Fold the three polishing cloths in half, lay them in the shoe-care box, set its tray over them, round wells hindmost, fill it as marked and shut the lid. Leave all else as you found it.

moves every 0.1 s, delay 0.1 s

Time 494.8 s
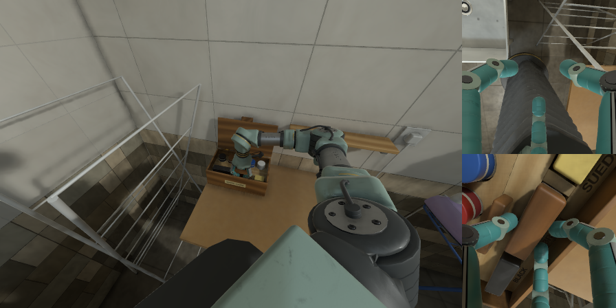C542 R515650379503599510472510404037t500463647i518512644m483512645e577577347 L395550244484597520471476593055t500535647i530482647m469482647e377517171 E462542

Ri503502501
Ri503503501m498502501
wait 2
R501494498t500500499m499502500
R501487499i502503501
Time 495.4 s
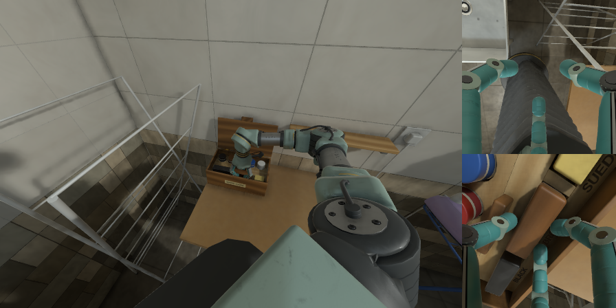C542 R515650379503599510472510404039t500463647i520512645m481513646e577577347 L395550244484597520471476593055t500535647i530482647m469482647e377517171 E462542

R501477500t500501500i502503501
R501469501t500503500i504503500m497502500
R501462502502500499500t500504500i504501501m493502501
R501458503503499497500i504501501m493502501
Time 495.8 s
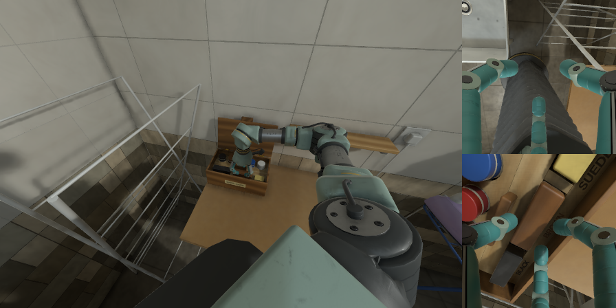C542 R515644379503599510472510404042t500464647i522515645m480515645e578574348 L395550244484597520471476593055t500535647i530482647m469482647e377517171 E462542

R501455507507499494500i503500501
R502455511510499492500i503501501m496500501
R503456514512499490500m498500500
R503457517512499490500m498500500
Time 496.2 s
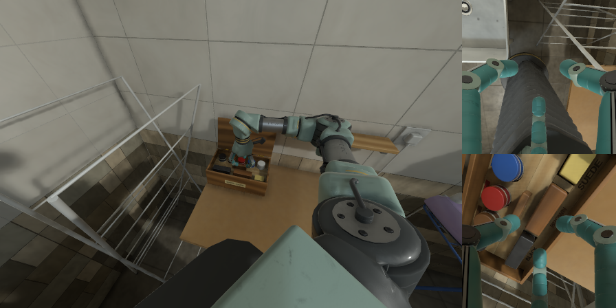C542 R516627383509598519474520406048t500467647i527516647m473516647e577565350 L395550244484597520471476593055t500535647i530482647m469482647e377517171 E462542

R503458519512499489500i501500500
R504459521512499489500e485469508
R505458522513498489500e485463507 Le499500501
R505456523513497490500e485460505
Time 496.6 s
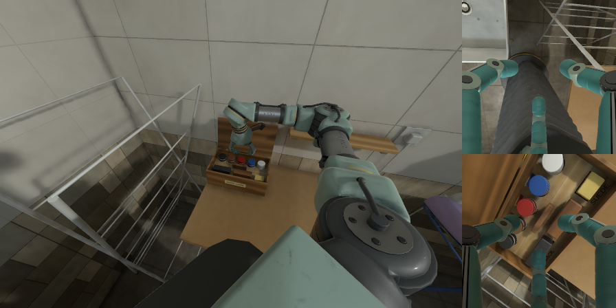C542 R517613390521592532479537409049t500467647i528516647m472516647e572555352 L395551244484597520471476593055t500535647i530482647m469482647e377517171 E462542

R506457525513497490500e486461503
R506460527512498489500e485463502
R507470530511498490500e485468501
R509480531510498491500e486476501
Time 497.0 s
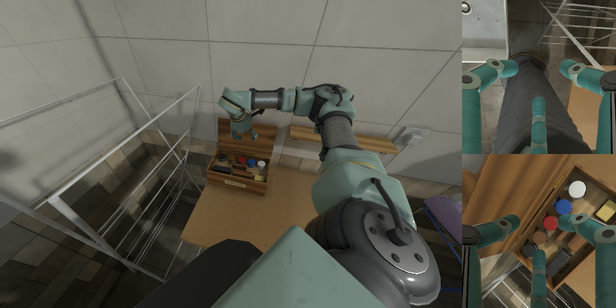C542 R519599400531583546488552415049t500467647i528516647m472516647e568543353 L395551244484597520471476593055t500535647i530482647m469482647e377517171 E462542

R510490532509498493500e488484501
R510495531507498495500e492492501
R508498527
R507499520503499498500
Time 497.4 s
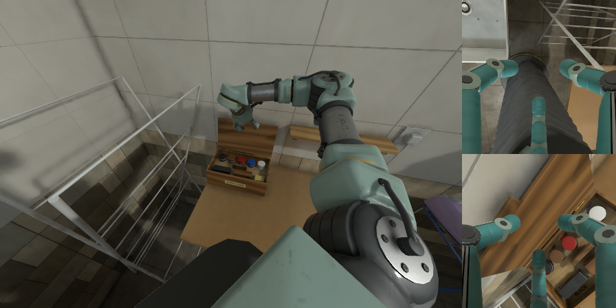C542 R523596411536575555494561421049t500467647i528516647m472516647e566538353 L395551244484597520471476593055t500535647i530482647m469482647e377517171 E462542

R505500511
hold
hold
R500498499
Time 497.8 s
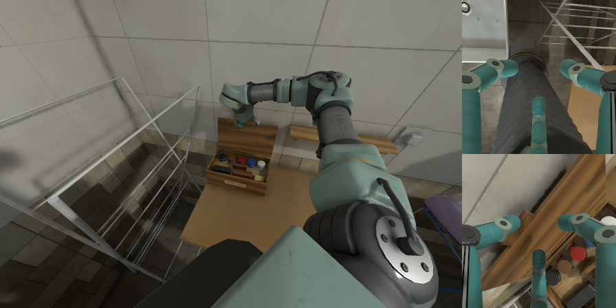C542 R524596416537574556496562422049t500467647i528516647m472516647e565539353 L395551244484597520471476593055t500535647i530482647m469482647e377517171 E462542

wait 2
R501499501
R502499503500500501500
R503500505
R503501505
